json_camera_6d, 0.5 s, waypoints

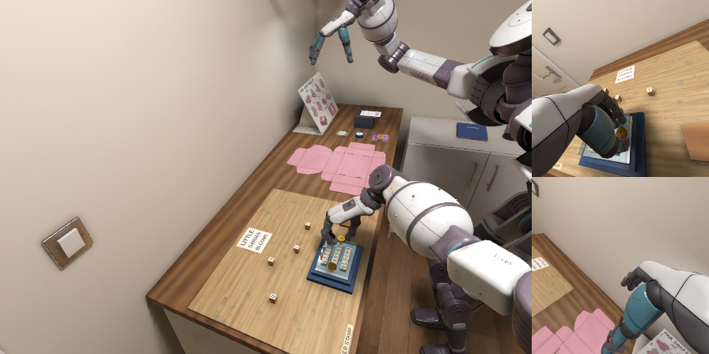R 260 -467 1136, 8 83 56, -98 -4 19, 119, tips 21 -14 152, 30 130 154, 6 130 155. L 245 197 943, 8 82 56, 100 -9 -1, 27, tips 22 -34 153, 34 -81 155, 9 -81 154. Base. Camera 1644, -8 -83 -56
{"right": {"position": [0.260, -0.467, 1.136], "rotation": [-0.176, 0.562, -0.808, -0.981, -0.035, 0.190], "gripper": 0.119, "thumb": [0.021, -0.014, 0.152], "index": [0.030, 0.130, 0.154], "middle": [0.006, 0.130, 0.155]}, "left": {"position": [0.245, 0.197, 0.943], "rotation": [-0.036, -0.559, 0.829, 0.996, -0.087, -0.015], "gripper": 0.027, "thumb": [0.022, -0.034, 0.153], "index": [0.034, -0.081, 0.155], "middle": [0.009, -0.081, 0.154]}, "base": [0.000, 0.000, 0.000]}

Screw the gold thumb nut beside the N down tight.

{"right": {"position": [0.260, -0.467, 1.136], "rotation": [-0.177, 0.562, -0.808, -0.981, -0.035, 0.191], "gripper": 0.119, "thumb": [0.021, -0.014, 0.152], "index": [0.030, 0.130, 0.154], "middle": [0.006, 0.130, 0.155]}, "left": {"position": [0.246, 0.198, 0.943], "rotation": [-0.028, -0.563, 0.826, 0.997, -0.074, -0.017], "gripper": 0.020, "thumb": [0.022, -0.033, 0.153], "index": [0.034, -0.073, 0.155], "middle": [0.009, -0.072, 0.154]}, "base": [0.000, 0.000, 0.000]}
